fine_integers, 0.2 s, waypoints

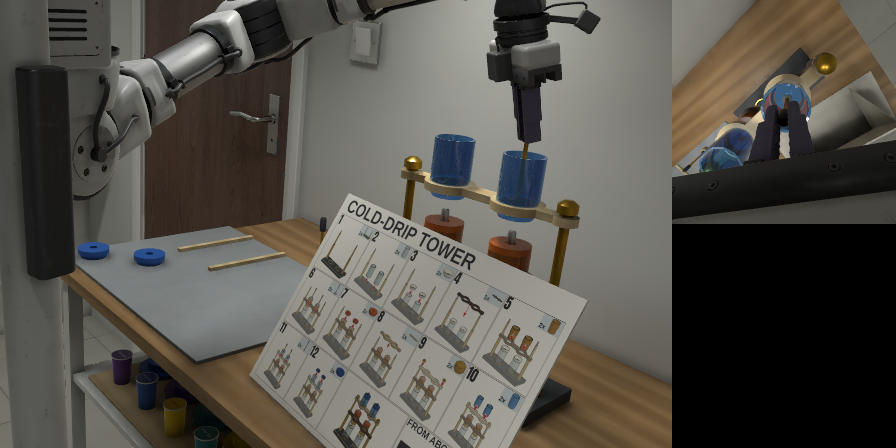R 736 -328 385, 18 -16 -97, -64 -77 0, 10. Base. Camera -218 -710 548, 77 56 -30, 60 -79 8
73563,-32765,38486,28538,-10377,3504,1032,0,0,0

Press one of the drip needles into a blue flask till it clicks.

73562,-32765,37985,28537,-10384,3505,0,0,4,0
